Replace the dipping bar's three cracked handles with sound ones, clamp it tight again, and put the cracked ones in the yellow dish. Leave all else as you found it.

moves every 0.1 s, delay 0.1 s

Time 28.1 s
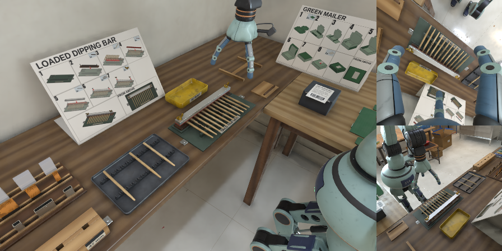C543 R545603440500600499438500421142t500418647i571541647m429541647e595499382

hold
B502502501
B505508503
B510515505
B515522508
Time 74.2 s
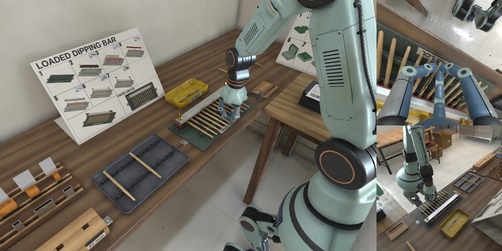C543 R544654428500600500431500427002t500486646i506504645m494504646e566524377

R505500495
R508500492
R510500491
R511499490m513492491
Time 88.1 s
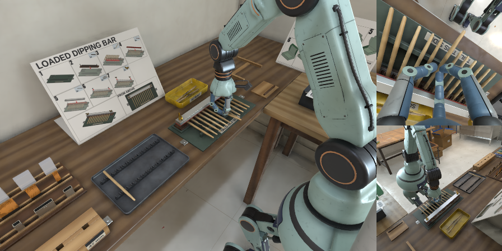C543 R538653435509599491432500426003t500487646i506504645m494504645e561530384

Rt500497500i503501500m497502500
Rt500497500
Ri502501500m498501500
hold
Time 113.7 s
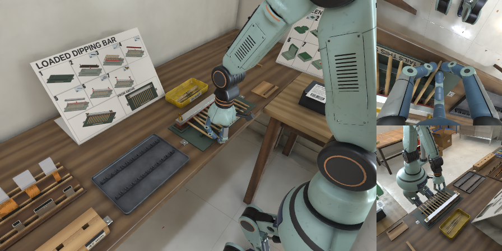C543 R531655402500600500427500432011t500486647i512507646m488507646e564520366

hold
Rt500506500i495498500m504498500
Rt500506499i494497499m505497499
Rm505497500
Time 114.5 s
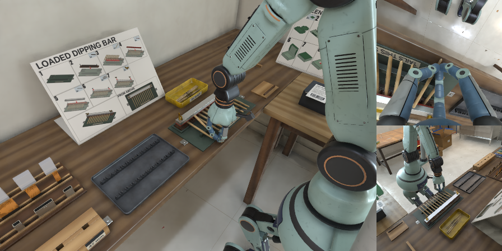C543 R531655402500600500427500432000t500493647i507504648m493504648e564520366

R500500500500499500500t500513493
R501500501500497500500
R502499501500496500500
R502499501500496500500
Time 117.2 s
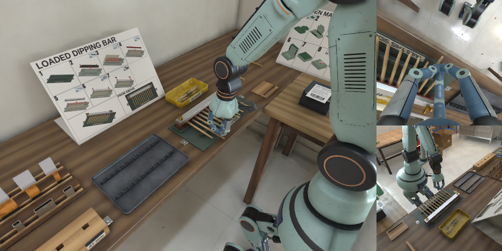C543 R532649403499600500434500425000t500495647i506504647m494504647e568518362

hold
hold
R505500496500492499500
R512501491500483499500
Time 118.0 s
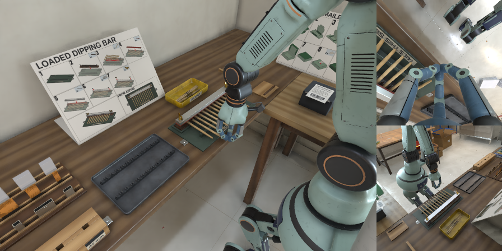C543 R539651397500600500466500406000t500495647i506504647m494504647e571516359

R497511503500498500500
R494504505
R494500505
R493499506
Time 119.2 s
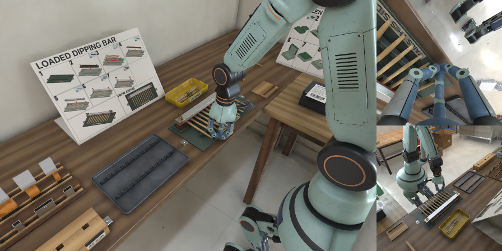C543 R532654404500600500470500405000t500494647i506505647m493504647e565520366

Rt500511494i486491491m513492492
Rt500512494i485490490m515491491
Rt500512494
hold
Rt500512493
Ri485490490
R501496499t500520487i476485480m524486481
R502490498t500525483i470481473m529483474
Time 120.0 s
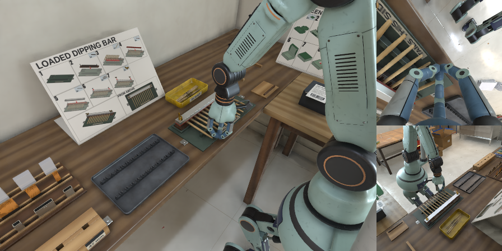C543 R532654404500600500470500405000t500495647i506504647m494504647e565520366

R503481498t500518489i476485482m522488483
R502474498t500519487i475484480m523487481
R498470500t500522485i472483476m526485478
R493471503t500525482i470481472m529483473
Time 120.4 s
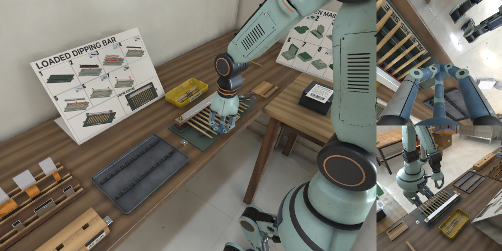C543 R532644404500600500470500405000t500495647i505504647m494503646e570517361

R482477508500499499500t500522485i473483476m526485477
R466486514500498500500t500512492i484489488m516491489
R454494519500497500500t500494499i503500498m497501498
R448499521500497500500t500492500i506502500m495503500
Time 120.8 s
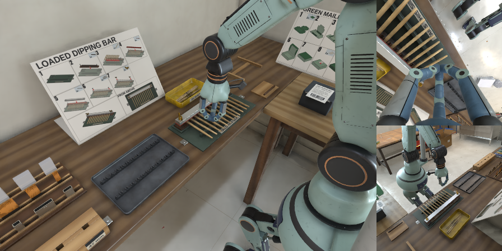C543 R521636408500600500472500404000t500494647i505504647m494503647e570517359

R448500521500497500500t500489500i510505500m491506500
R452500520t500494501i506503501m495504501
R463500515500498501500t500494501i507504501m494504501
R476501510t500497500i504502500
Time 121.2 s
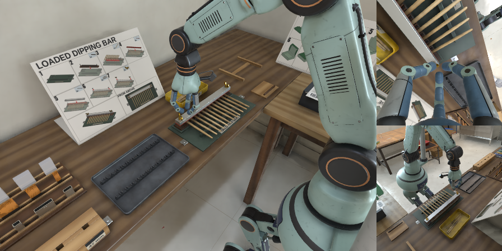C543 R500635418501600500476500403015t500484647i513508647m487508646e557525369

R488500505t500497500
hold
hold
R500500500
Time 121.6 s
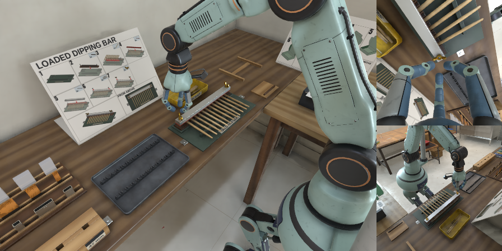C543 R495636419500600500477500403021t500481647i516509646m484509647e553528372

hold
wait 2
R503506503500501500500
R506512506500502500500
R506516507500503500500
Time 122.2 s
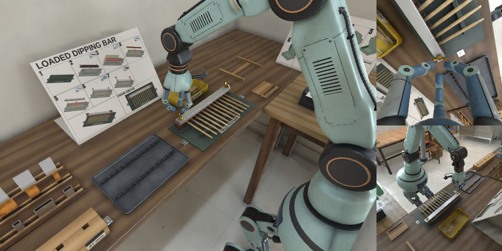C543 R495637420500600500476500403022t500481647i516509646m484509647e552528372

R504518505
R502517502500501500500
R500514501
R500508500
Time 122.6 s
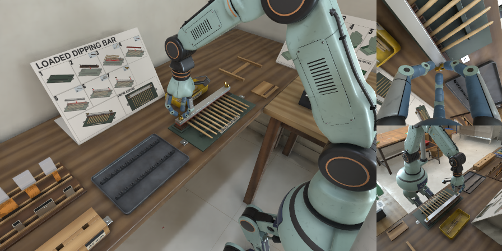C543 R497644422500600500473500404022t500481647i516509646m484509647e551531375

hold
hold
R501500500500516500500
R502500499500534500500
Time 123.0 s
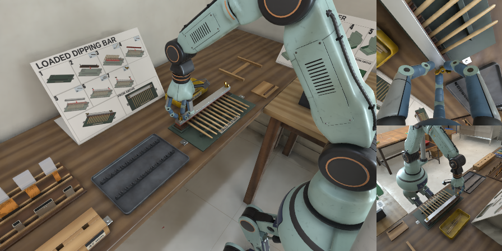C543 R497646422500600500473500404022t500481647i516509646m484509647e550531376

R503500498500545500500
R503500497500551500500
R503500496499553501500
R502500496499555501500i499502500
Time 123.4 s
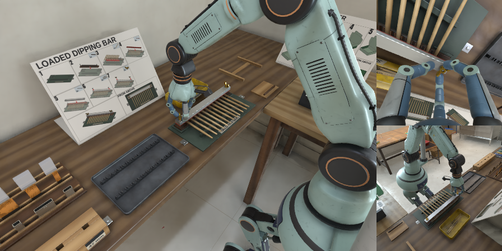C543 R498646421500600500421500439022t500481647i517508646m483510647e550531375

R501500496500555500500
R500500496500554500500m501498499
R499500496500554500500i499503501
R498500496499554500500m501497499
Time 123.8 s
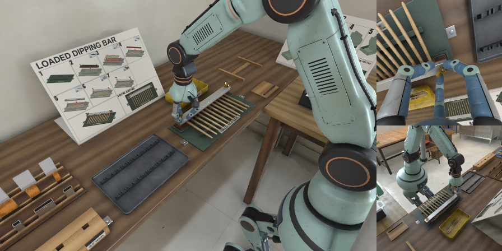C543 R499646419500600500401500517022t500481647i517508646m483511647e551530374

R497500496499554501500
R497500497500555501500i499503500
R497500498500555500500
R496500499500554500500
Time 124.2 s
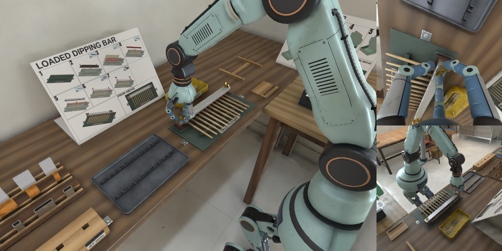C543 R498646418500600500447500584022t500481647i517509647m483510647e551530374

R496500500500554500500
R496500500500555501500
R496500501500555501500m501498499
R496499502499555500500
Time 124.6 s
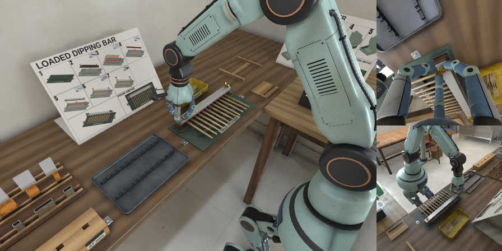C543 R496646418500600500526500597022t500481647i517510647m483510647e550530374

R497500503499554500500
R498500504500554500500
R498499504501555500500m501498499
R499500504500555500500
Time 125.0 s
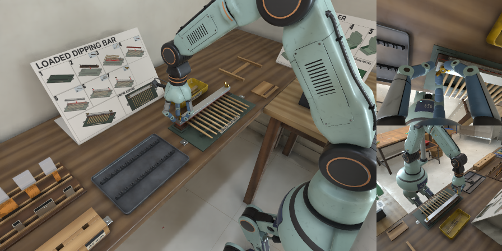C543 R495646419500600499589500546022t500481647i517510647m483509646e549531375

R500500504500554501500
R501500504500551501500
R501500502500531500500i499502499
hold
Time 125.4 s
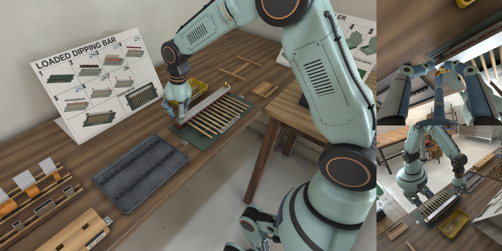C543 R494646421500600500594500467022t500481647i517510647m483509646e549532375

hold
R500499500500500500500m502499500
hold
R500500499500488500500t500498500i501503500m499500500
R499500497500465500500m499501500
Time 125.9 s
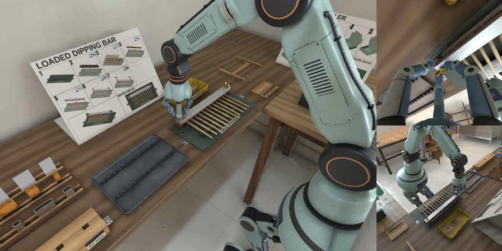C543 R495646421500600500591500458022t500481647i517510646m483509647e549532376

R499500497500463500500t500498500i502502501m498501500
R500500498500481500500i502500501m498502500
R500496499500495500500i501499501
R500489500
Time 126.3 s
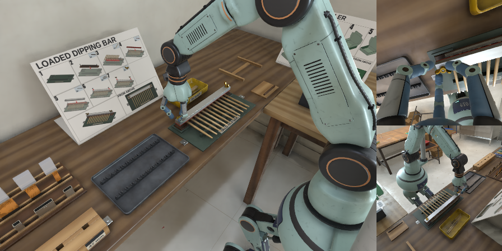C543 R494646420500600500600500498026t500479647i518512647m482510647e549532375

R502482502500497500500i500499500
R505476505500492500500
R511479512500480500500
R519488522500463500500
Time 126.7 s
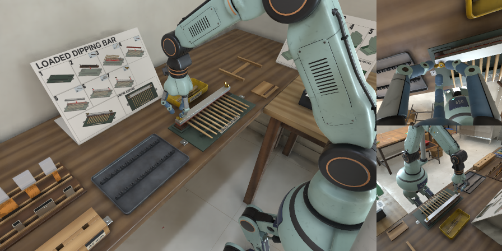C543 R495639421500600500600500505027t500479647i519511647m481511646e552529373

R524497528500452499500i499499500m501500500
R526500530501448499500
R526501529501448500500
R526500529500448500500
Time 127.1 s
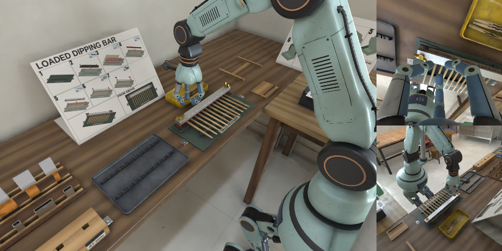C543 R505636432500600500576500565026t500479647i518511647m482511646e555528376

R526500530500447499500t500501500m501499500
R526500530501447499500
R526500529501448499500
R526500529501448499500
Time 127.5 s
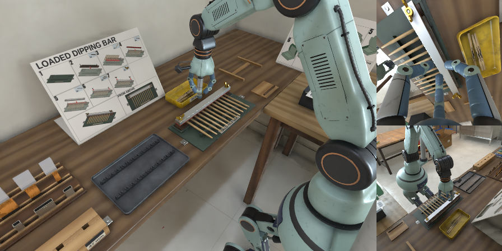C543 R517636445500600500505500600025t500479647i518510647m483510646e559530382

R526501530500448500500t500501500
R526500530500448500500
R527500529501447499500
R526500529501447499500
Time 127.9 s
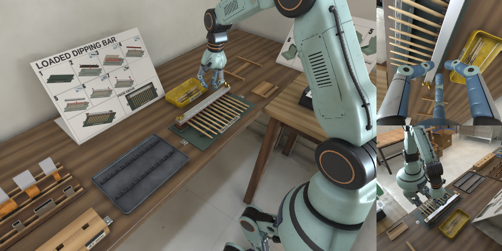C543 R529636458499600499433500574024t500480647i518510647m483510646e562532388

R525500529500448499500i499499500
R526500529500449499500
R523501525501455500500
R516500518501467500500
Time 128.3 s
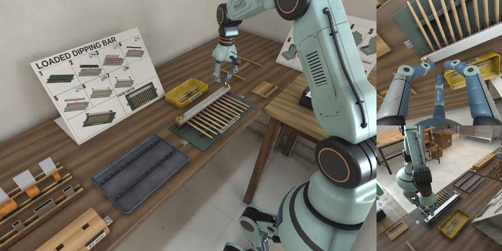C543 R540636471500600499400500504023t500480647i517510647m483510646e565536396

R509500510501480499500
R504500504
hold
R500500500500500500500
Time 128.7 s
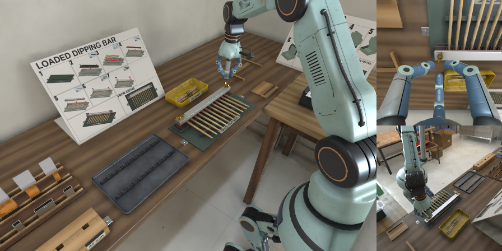C543 R545636476500600500404500470023t500480647i517509647m483510646e567538399

R499500500
hold
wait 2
R501505495500501500500
R501511490
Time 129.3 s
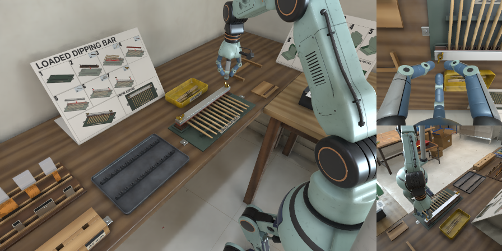C543 R545636476500600500405500470023t500480647i517509647m483510646e567538399

R501515490500501500500
R501518493500501500500
R501517496
R500514499
